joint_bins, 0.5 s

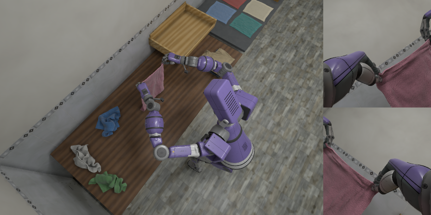R joints 103 46 -56 97 43 -41 36, 688 -133 396, 65 26 -71, 66 27 70, 0, tips 17 38 125, 21 51 126, 8 50 127, -13 47 122. L joints 123 51 -85 98 38 -31 57, 687 130 396, 65 -27 -71, -66 26 -71, 0, tips 17 -41 125, 22 -53 126, 4 -48 126, -12 -47 122. Torso joints 423. Base. Camera 160 604 1583, 24 -33 -91, -79 -62 2

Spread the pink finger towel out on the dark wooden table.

114 142 130 158 120 114 142 0 128 128 128 128 128 128 128 128 128 128 128 128 119 141 129 158 122 109 136 0 128 128 128 128 128 128 128 128 128 128 128 128 128 128 128 128
